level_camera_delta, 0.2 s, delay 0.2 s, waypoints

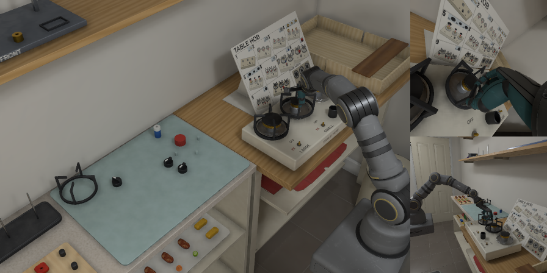R 325 1013 1324, 0 100 5, 12 -5 99, 20, tips 16 19 104, 18 65 106, 4 37 100. Base. Camera 1159, -2 66 75, 100 3 0

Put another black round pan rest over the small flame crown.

R501502502500500500485t501524492i499477494m500501500 B500499500
